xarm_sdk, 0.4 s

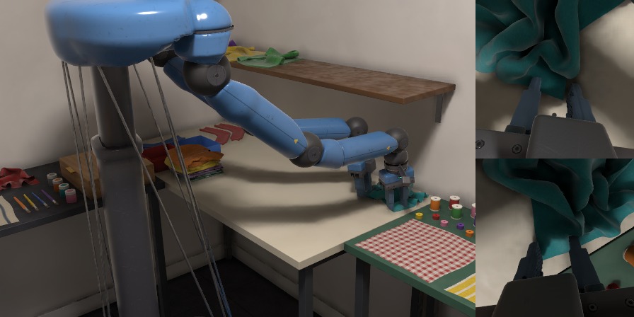R 696 -140 21, 15 9 -99, 98 -14 13, 35. L 666 -6 20, 17 -1 -99, -85 -50 -14, 35. Base. Camera -301 -1428 766, 32 88 -34, 93 -36 -5
right.set_servo_cartesian([696.3, -140.1, 21.4, 172.4, -6.0, 82.7])
right.set_gripper_position(320)
left.set_servo_cartesian([666.0, -6.0, 20.3, -171.7, -5.3, -60.5])
left.set_gripper_position(312)
base.move(0.0, 0.0, 0.0)

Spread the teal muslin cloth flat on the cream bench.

right.set_servo_cartesian([699.6, -137.0, 11.3, 176.3, -2.2, 82.8])
left.set_servo_cartesian([670.4, -7.4, 9.8, -176.3, -2.9, -60.5])
base.move(0.0, 0.1, 0.0)
